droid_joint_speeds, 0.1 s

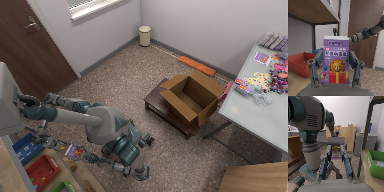R joints 67 74 -70 109 -8 80 -109, 369 -203 774, -39 91 12, 92 39 0, 24. L joints 21 23 -57 129 -83 5 -82, 335 -123 745, 35 -88 31, -93 -37 1, 71. Torso joints 109. Base. Camera 121 370 1682, -43 -36 -83, -63 77 -1

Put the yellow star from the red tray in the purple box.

[0.00, 0.01, 0.00, 0.02, 0.00, -0.02, 0.01, 0.79, 0.03, 0.01, -0.02, 0.01, -0.05, -0.03, 0.06, 0.31, -0.003, 0.000, 0.000, 0.00]
